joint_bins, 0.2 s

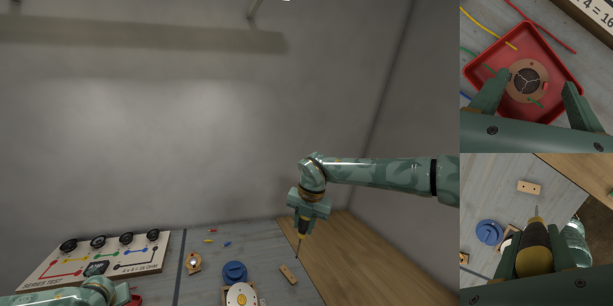R joints 114 19 -122 75 -91 85 -133, 552 -138 295, 3 -1 -100, -41 -91 0, 29. L joints 32 76 -72 116 48 -73 -55, 346 438 53, 31 28 -91, 69 -73 1, 66. Torso joints 411. Base. Camera 134 19 688, 92 18 -35, 20 -98 0

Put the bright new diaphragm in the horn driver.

128 128 128 128 128 128 128 0 143 114 140 125 166 94 155 154 128 128 128 128
